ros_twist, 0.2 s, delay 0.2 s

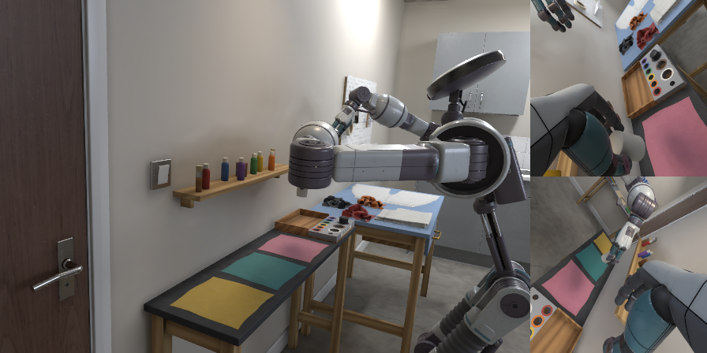R 626 -335 1262, 42 0 -91, 1 100 0, 58, tips 21 18 153, 30 97 154, 6 97 154. L 621 16 1105, 38 11 -92, -27 96 0, 38, tips 22 -28 153, 30 -87 155, 6 -86 155. Base. Camera 51 1520 1437, 44 -88 -19, -89 -46 6

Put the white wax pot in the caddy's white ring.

right_twist: {linear: {x: 0.000, y: 0.000, z: 0.000}, angular: {x: 0.00, y: 0.00, z: 0.00}}
right_gripper: {position: 0.059}
right_thumb: {thumb_x: 0.000, thumb_y: 0.000, thumb_z: 0.000}
right_index: {index_x: 0.000, index_y: 0.000, index_z: 0.000}
right_middle: {middle_x: 0.000, middle_y: 0.000, middle_z: 0.000}
left_twist: {linear: {x: -0.040, y: -0.203, z: -0.081}, angular: {x: 0.00, y: 0.00, z: 0.33}}
left_gripper: {position: 0.023}
left_thumb: {thumb_x: 0.000, thumb_y: 0.000, thumb_z: 0.000}
left_index: {index_x: 0.000, index_y: 0.000, index_z: 0.000}
left_middle: {middle_x: 0.000, middle_y: 0.000, middle_z: 0.000}
cmd_vel: {linear: {x: 0.000, y: 0.000}, angular: {z: 0.00}}
